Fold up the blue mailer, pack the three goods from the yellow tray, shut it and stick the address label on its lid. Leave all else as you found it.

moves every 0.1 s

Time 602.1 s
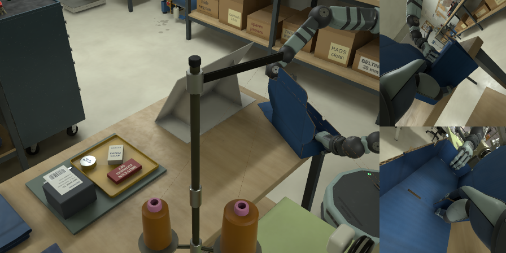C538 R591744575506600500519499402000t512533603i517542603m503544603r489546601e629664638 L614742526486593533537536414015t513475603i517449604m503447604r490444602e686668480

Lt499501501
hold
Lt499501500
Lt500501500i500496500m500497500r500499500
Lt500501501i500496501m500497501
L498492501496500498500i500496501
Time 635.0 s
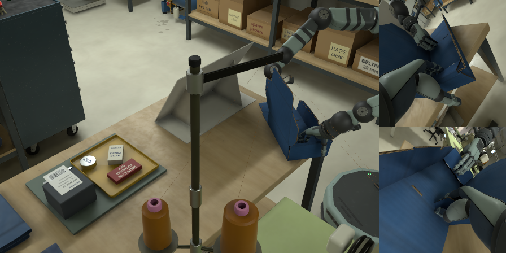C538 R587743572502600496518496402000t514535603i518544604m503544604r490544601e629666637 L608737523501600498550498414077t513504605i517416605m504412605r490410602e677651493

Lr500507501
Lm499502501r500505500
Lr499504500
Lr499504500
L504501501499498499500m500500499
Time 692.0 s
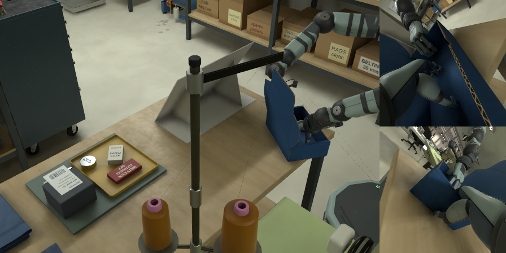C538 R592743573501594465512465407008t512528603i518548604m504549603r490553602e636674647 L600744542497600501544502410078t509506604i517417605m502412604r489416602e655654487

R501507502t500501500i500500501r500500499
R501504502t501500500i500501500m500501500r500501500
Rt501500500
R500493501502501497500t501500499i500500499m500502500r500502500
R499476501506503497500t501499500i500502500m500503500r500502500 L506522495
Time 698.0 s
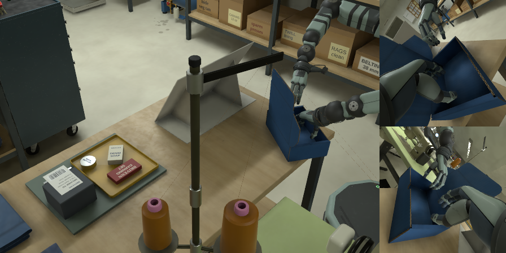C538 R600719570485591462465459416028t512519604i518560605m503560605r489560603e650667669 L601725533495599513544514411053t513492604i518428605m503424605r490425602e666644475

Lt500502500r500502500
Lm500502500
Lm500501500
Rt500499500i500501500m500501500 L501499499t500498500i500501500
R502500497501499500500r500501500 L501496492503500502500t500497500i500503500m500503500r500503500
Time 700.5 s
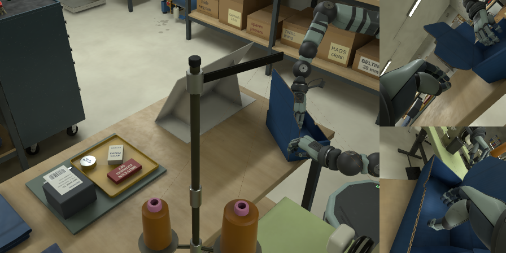C538 R600735556500600499478499403056t512505605i518574605m503574605r490574602e634660637 L583717494463581546551559438003t513468604i518453605m503452605r490451602e677666455

R502525498501500500500t500490500i500509500m500509500r500509500e496517492 Lt500503501i500498501
R502519499m500506500r500506500
R501509500
hold
hold
hold
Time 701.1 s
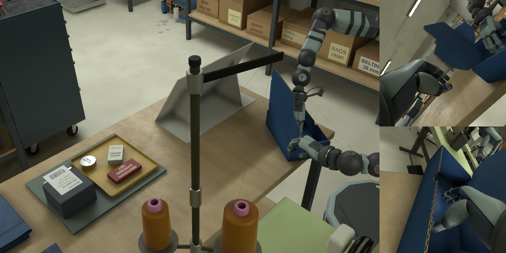C538 R600742555500600500478500402075t512495605i518583605m503583605r490583602e633665635 L583717494463581546551559438007t513471605i518451606m503451605r490451602e677667455

hold
hold
R502499503 L500499502
hold
R502498503
hold
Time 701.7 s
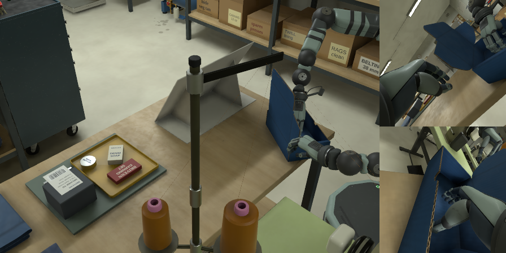C538 R600742556500600500478500403075t512495605i518583605m503583605r490583602e633664636 L583717494463581546551559438007t513471605i518451606m503451605r490451602e677667456

R501499501
hold
R501502500
R501504501
R501506501
R501507501
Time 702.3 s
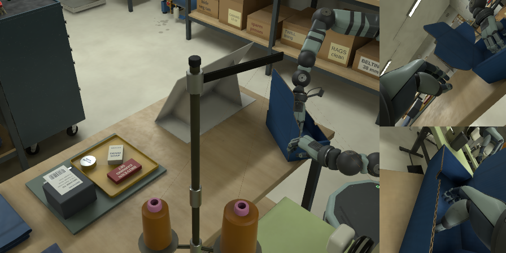C538 R600744555500600500478500402075t512495605i518583605m503582605r490583602e633665636 L583717494463581546551559438007t513471605i518451606m503451605r490451602e677667456

R501508501
R501510502
R501511503m500502501
R502511503
Rt500502500
Rm500504501
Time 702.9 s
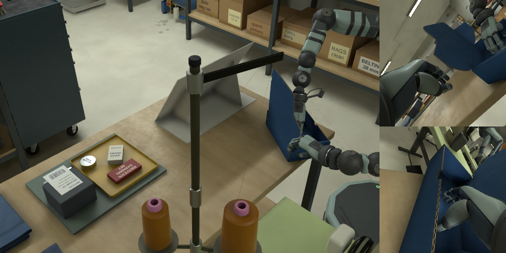C538 R600744555499600499478499403075t512494604i518583605m503581604r490583602e633666635 L583716494463581546551559438007t513471605i518451606m503451605r490451602e676667456

Rt501503500
R502512504m500505502 L497499507500500501500
R502514503t501504501 L492498518501500501500
R502516503m500505502 L492498527502500501500
R502518504m500506502 L495499528502499502500
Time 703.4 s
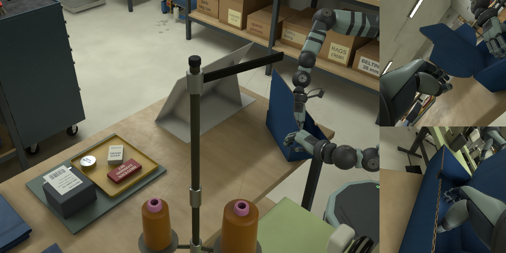C538 R600744555498600498478498403076t513493604i518583605m504580605r490583602e633666635 L581716502462579547550561439007t513471605i518451606m503451605r490451602e674667458

Rt500506502m500507502 L504501521
R503519504m499508502 L514503511501498501500
R503520504t500507502m499509502 L521504505501497501500e517497486
Rm499510501 L522505505502498501500
Rt500508501m499511501 L519504509503498502500
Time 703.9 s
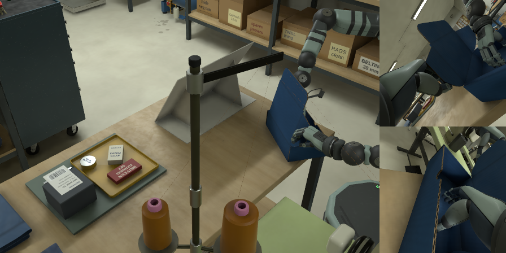C538 R600744555498600498478497403076t513493604i518583605m504580605r490583602e633666635 L589717507458577548551564442007t512470604i518451606m503451605r490451602e679666454

Rt500508501m499511501 L516504514504498504500i500501499
Rt500509501m499512500 L512503519506497506500t501500500
L507502523508496507500
Rt500510502m499513501 L502500525508495507500
Rt500511502m499514501 L498499526506493507500i501496502
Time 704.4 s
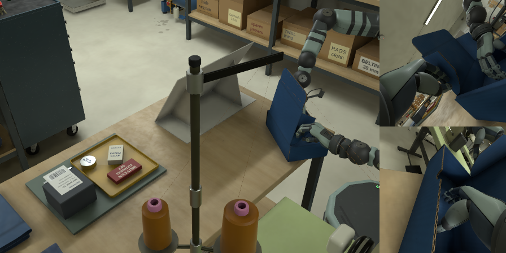C538 R600744555498600498478498403076t513493604i518583605m504580605r490583602e633666635 L593717517446566552547575454005t513470604i517455604m503451605r490451602e681670452

L495499525505492506500i501495502
Rt500511502m498515500 L492500524504491504500
Rt500511502 L489501521503491503500i500497501
Rt500511502 L489502518502491503500i500499500m500497501
Rm499515500 L491502512501494502500i500501500
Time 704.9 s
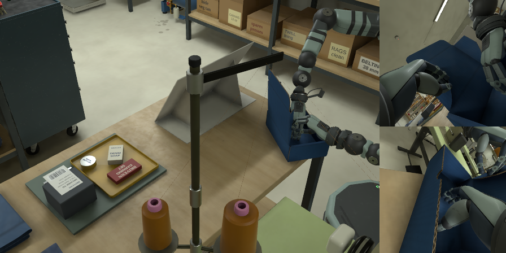C538 R600744555498600498478498403075t512495604i518583605m503582605r490583602e633666635 L590717527434559546548581467007t513470604i518450606m503452605r490452602e676675456

L494501506
Rt500511501m499515499 L500500497499500499500m500498501r500498501
L508500487497502496500r500497501
Rm499512499 L513499481496503494500
Rt500512502m499507500 L515499480496504493500
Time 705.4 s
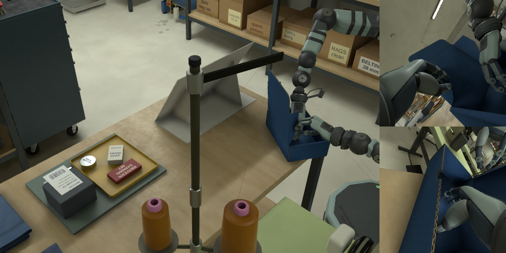C538 R600744555498600499478499403081t513494604i518583605m503593604r490583602e633666635 L594717523438564545552577462007t513470604i518451606m503450606r490450603e679672454

Rt500513502m499503500 L516499482495505493500e522488486
Rm500499501 L517500483495505492500m500501500r500501500
Rt500510502i500498501m501497501 L518500484495504492500
Rt500512502i500495501m501493501 L519500485495504493500
Rt500517502i500493501m501491501 L514494490496502492500t500503500i500497500m500498500r500497500
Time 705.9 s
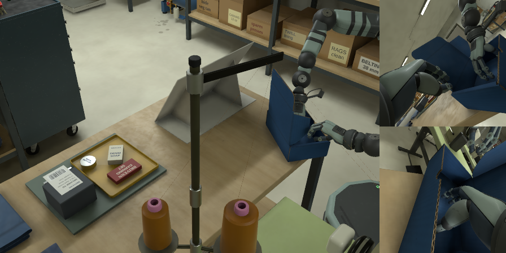C538 R600744554499600499478498403081t513493604i518582605m503593604r490583602e633666635 L604717514450575543557566452007t513470604i518451606m503451606r490451603e691666447

Rt500522502i500491501m501490501 L506484498498497491500t500501500i500499500m500500499r500499500
L500476504499493490500t500503500i500497500m500497500r500497500
L498474506499492490500m500498500
R503520506t500519502i500493501m500495501 L498474505499492490500t500503500i500497500m500496500r500497500
Rt500516502i500494501 L499475505499492490500t500503500i500497500m500497500r500497500
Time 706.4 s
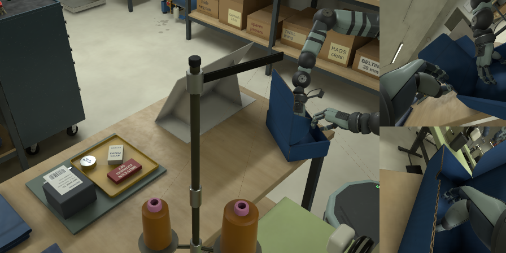C538 R600744554499600499478499403077t513495604i518581605m503588604r490583602e633666634 L605705515459584536573554458015t512474604i518447606m503447605r490447603e695656447

Rt500513502i500496501m500497501 L499474506500492490500t500503500
Rt500511502i500497501m500498501 L498474505500492490500i500498500m500498500r500498500
Rt500510502 L496475505500491491500t500503500i500497500m500497500r500497500
L492475506502491492500
R503521506t500512501i500496500 L488476507503492493500t500503500i500498500m500498500r500497500
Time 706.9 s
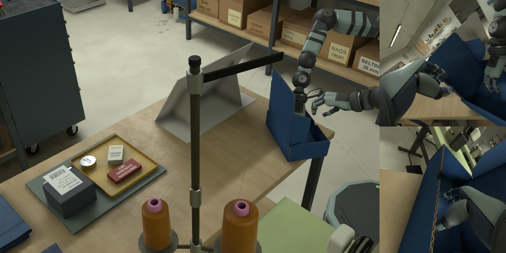C538 R600744554499600499478499403077t512495605i518580606m503588605r490583602e633666634 L604692518468589532586542471022t512478604i518443606m503443605r490443603e694644452

Rt500515501i500495500m500497501 L485477506504492493500i500498500m500498500
Ri500494501 L484478506505492494500t500503500i500497500m500497500r500497500e490486513
Rt500514502i500495501 L484477506505492494500e490487514
Rt500511502i500497501m500498501 L484478506505492494500t500503500i500498500m500498500r500498500
Rt500509502i500498501 L484477507504492494500i500498500m500498500
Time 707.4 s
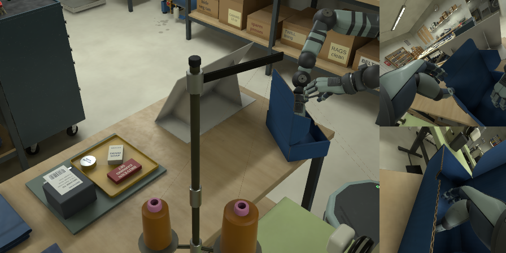C538 R600744554499600499478499403077t512495604i518580606m503588605r490583602e633666634 L596680521473589536594533487029t512482604i518440606m503440605r490439603e689635459

Rt500508501i500499500m500499501 L484477507504491494500t501503500i500497500m500497500r500497499
Rt500510501i500498500m500498501 L484477506505491494500t501506500i500494500m500494500r500494499
Rt500514502i500496501m500497501 L488484505504494495500t500508500i500492500m500492500r500491500
L493492502t500510500i500490500m500490500r500490500
Rt500511502i500497501m500498501 Lt500509500i500492500m500492500r500492500
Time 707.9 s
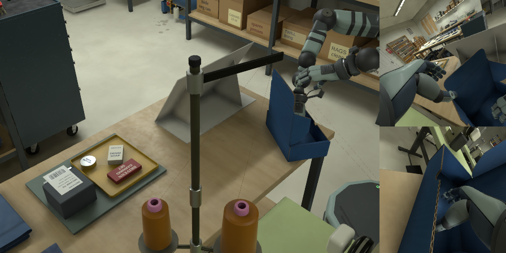C538 R600744554499600499478499403077t513495605i518580606m503588605r490583602e633666634 L591671524477589538597526498050t513492604i518429606m503429605r490428602e685629467

Rt500512501m500497501 L499501500
Rt500517501i500493500m500495501 Lt500501500i499500500m500501500r500501500
Rt500519502i500493501 L492502502502497499500m500501500r500502500
Rt500518502 L481504505504492497500i500499500r500501500
Rt500515502i500495501m500496501 L473506508506488496500t500497500i500502500m500502500r500502500
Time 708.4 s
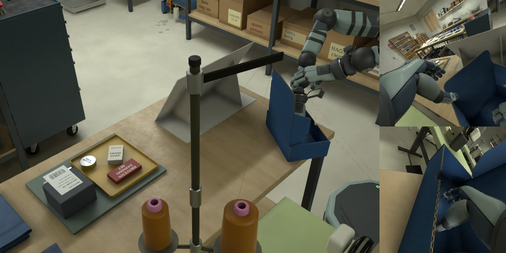C538 R600744554498600499478499403077t512495604i518580606m503588605r490583602e633666634 L588672524476589540597524504054t513494604i517427606m503427606r490427602e682629469

Rt500514502m500497501 L471507510507487495500i500500499m500501500r500504500
Rt500515502m500496501 L477507508506490496500t500492500i500503500m500502500r500504500
Rt500516502i500494501 L487507506503494498500t500497500i500501500m500503500
L495508504t500496500i500504500m500505500r500504500
Rt500517502 L498509503t500497500i500504500m500505500r500504500
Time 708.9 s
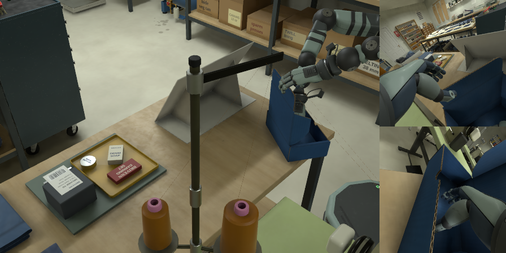C538 R600744554499600499478499403077t513495605i518580606m503588605r490583602e633666634 L579676528475587543596518520044t513488604i517431605m503432606r490433602e674629477

Ri500493501 L498510503t500496500i500505500m500505500r500505500
Rt500518501m500495501 L498510504t500496500i500505500m500505500r500504500
Rt500519501 L498510504t500496500i500505500m500506500r500505500
L499510503t500496500i500505500m500505500r500504500
L499508502t500496500i500505500m500505500r500505500
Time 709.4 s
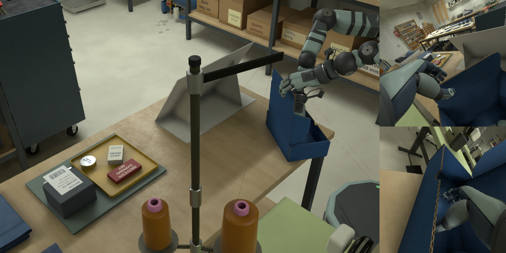C538 R600744554499600499478499402077t513495604i518581606m503588605r490583602e633666634 L579680530475587543596518520030t513482605i517438605m503440606r490440602e672631477

Rt500517502 L499505501t500496500i500505500
Rt500516502i500494501m500496501 Lt500499500i500501500
Rt500515502 Lt500493499i500504499m500503499
Lt500499500i500502500m500502500r500501500
Rt500516502 Lt500496500i500504500m500503500r500503500
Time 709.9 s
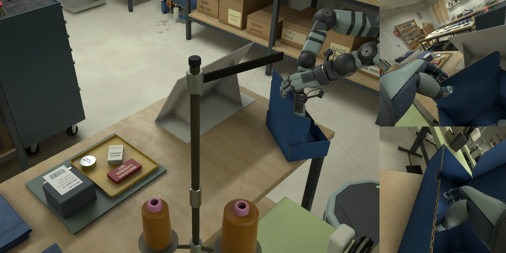C538 R600744554499600499478499403077t513495604i518580606m503588605r490583602e633666634 L579681530475587543596518520020t513477604i517443605m503445605r490443602e672631477

Rt500517502i500493501m500495501 Lt500497500i500501500m500501500
Rt500518502 Lt501489497i500506498m500504498
Lt500499500i500503500m500503500r500502500
Lt499500501i500503501r500503500
Rt500519501 Lt499504501i500498501m500499501
Lt500495498i500502499m500501499
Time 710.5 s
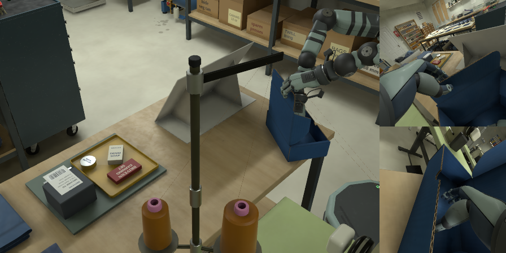C538 R600744554499600499478499403076t513495604i518580606m503588605r490583602e633666634 L579681530475587543596518520013t513474604i517447605m503448605r490448602e672631477

Lt500499500i500502500m500502500r500501500
Li500501500m500499500r500503500
Rt500518502 Lt500496499i500502499m500501499
Rt500516502i500494501 Lt501487496i500507498m500504499
Rm500496501 Lt502482493i500509497m500506498
Lr500503500
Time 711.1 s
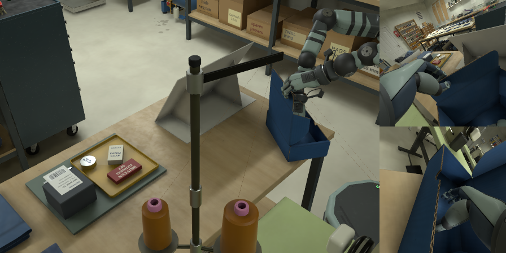C538 R600744554499600499478499403077t513495604i518580606m503588605r490583602e633666634 L579681530475587543596518520000t513464602i518452604m503453604r490451602e672631477

Rt500517502 Lt501489496i499508497m500503499r500504500
Lt501490496i499509497
Rt500518501i500493500m500495501 L499501500500500502500m500503499
Rt500519501 L501502501498500509500t501489495i500510496m500504499r500503499
Ri500492501 L503504501496500516500
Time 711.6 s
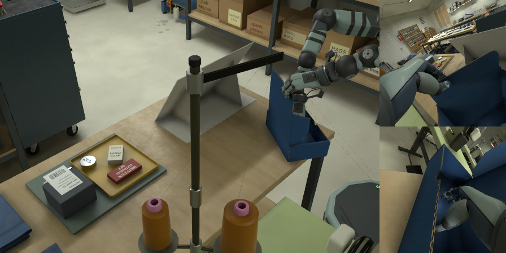C538 R600744554499600499478499403077t513495604i518580606m503588605r490583602e633666634 L579681530468585541594526519000t513464602i517453604m503454604r490455602e673632476

Rt500518502i500493501 L505505502496501519500t501488495e504510485
Rt500514502i500495501m500496501 L504507502496501519500e502514485
Rt500512502i500496501m500497501 L503510502495501520500
Rt500511502 L503512502495500520500
L503515503496500519500t500491496i500513495m501504498
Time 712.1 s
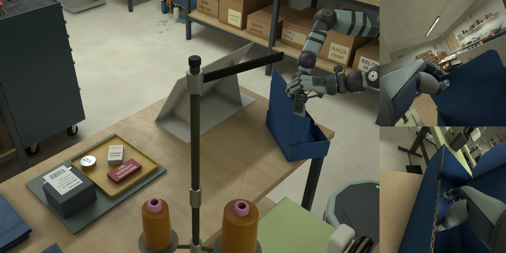C538 R600744554498600499478499403076t512495605i517580606m503588605r490583602e633666634 L581682531439570536578560516000t514462601i517450605m503453604r489455602e674637469

Rt501514502i500495501m500496501 L501518503495501519500
Rt501517502i500494501 L500521503495501518500t499493497i499516494e485528498
Rt501518502i500493501m501495501 L498525503495501518500t500491496i498513495r500502499e479538502
Rt501519501 L496531503495501517500e473545509
Rt501520501i500492501 L495534501495500517500e471551514
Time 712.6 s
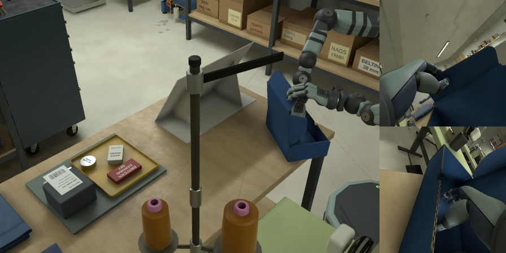C538 R600744554498600499478499403076t512496605i517581606m503588605r490583602e633666634 L581688531418548533554584512000t516457599i517448605m504451605r489453603e667652468

L493535500495500514500e475548516
L493536500496500510500
Rt501519502i500492501 L494526503498500506500i500512496m500508497
Rt501517502i500493501 L497516505499500501500t500491496i500507498m500506498r502507498
Rm500495501 L499510507t501494498i500501500m500503499r501504499
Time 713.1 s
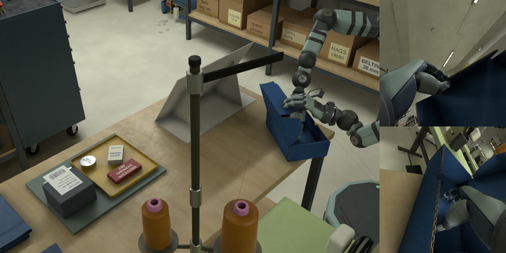C538 R600744554498600499478499403076t512495604i517580606m503588605r490583602e633666634 L580696530412537530541591509002t514464602i517452605m503448606r488447605e660667474

L500508509500501496500t501497499i500498500m500501500r500502500
L500507511501501496500t502498499r500502499
L499506511501501496500t502497499r500504499
L499510509t502498499m500503499r500504499
L498515507500501497500t502499499i500499500m500503498r501504499
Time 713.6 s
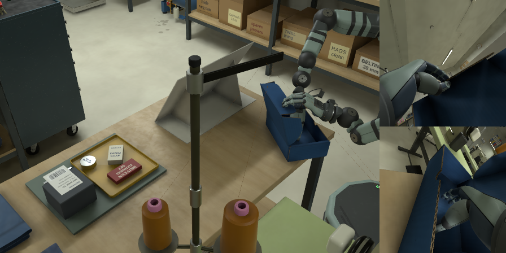C538 R600744554498600499478499403076t512495604i517580606m503588605r490583602e633666634 L581697533413539530544589510006t514465602i517449605m503444608r487441605e659667475

L496521506t502502499i499495500m501500498r501501498
L494524505t501502500i500498500m501505497r502506498
L493525504t501506500i500496500m501504497r502505498
L492523503t500512501i501495500m500504496r503504497
L493517502t499512501r502508495
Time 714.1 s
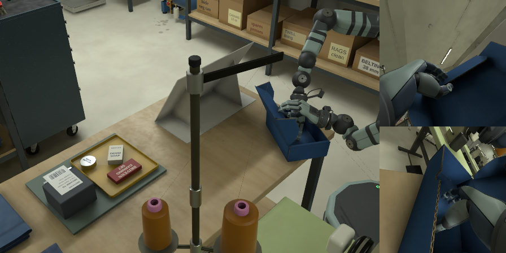C538 R600744554499600499478499403076t512495605i517580606m503588605r490583602e633666634 L578706534414540530545589509020t514475603i517442605m504443604r489434604e657672478

R503522506 Lt498508501r502509495
Lt499503501m499499500r501510496
Lt499500501m499499502r500509498
Lr500509498
Lm500499501r500507499
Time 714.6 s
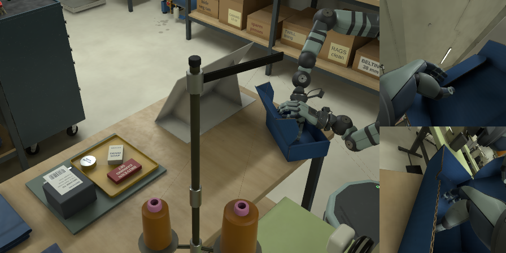C538 R600744554499600499478499403076t512495605i517580606m503588605r490583602e633666634 L578706534414541530545589509026t513480605i518441605m503441605r491443600e657673479

Lr500505500
L502501499500500499500
L511497495501500496500r499502501
L519494491501501493500
L523492489501502490500r499500501
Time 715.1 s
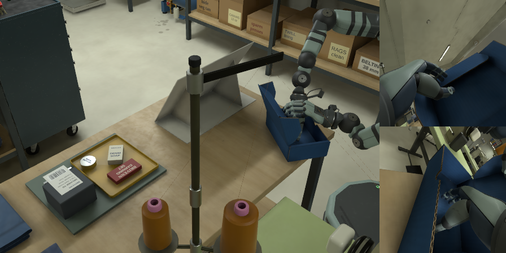C538 R600744554499600499478499402076t513495605i517580606m503588605r490583602e633666634 L582705533416545531550586510026t513480605i518441605m503441605r490445601e659669475

L524492490500503489500r499499501
L524492492500504488500r499498501
L523492492499505487500t500502500i500499500m500499500r499497501e530467475
L520492488497507486500r499497501e537464475
L517493484495509486500t500503500i500498500m500498500r500496500e540463478
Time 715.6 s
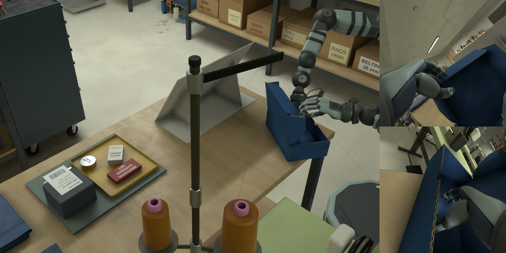C538 R600744554499600499478499402076t513495605i517580606m503588605r490583602e633666634 L595701528430562536567574503028t513481605i518440605m503440605r489441602e673653462

L514493481493510486500m500498500r500496500e540464484
L512494481492510485500t500502500i500498500m500497500e538468488
L512493480492510485500t500502500i500498500r501497500e534472494
L510494483494509487500e527479497
L505498490496505493500
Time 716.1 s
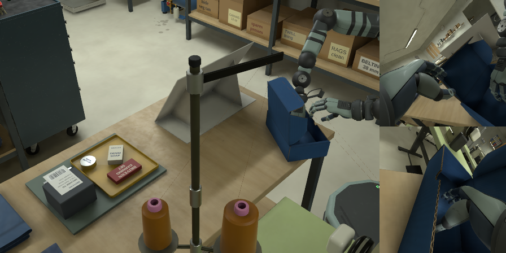C538 R600744554498600499478499403076t512495604i517580606m503588605r490583602e633666634 L604697518455581538582554481034t512484605i518437605m503437605r490436602e691638456

hold
hold
hold
L499500501500500499500
R503521506 Lt500501500i500499500m500499500
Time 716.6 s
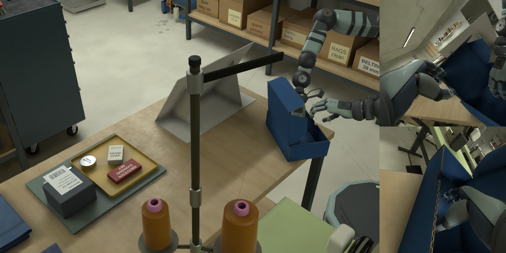C538 R600744554499600499478499402076t512495604i517580606m503588605r490583602e633666634 L604697517456582537582553480034t512484605i518437605m503437605r490436602e692637456

R503515506t501516502i500495501m500496501 L507502497495499497500t500503500i500497500m500497500r500497500
R503508506t501515502 L516504492489496494500t500501500i500499500m500499500r499500500
R503500505 L523503489485495492500t500503500i500497500m500497500r500497500
R503491504m500496501 L526502489483495492500t500501500i500499500m500499500r500499500
R502479502t500508500i500497500 L529504489485496490500t500504500i500496500m500496500r500496500
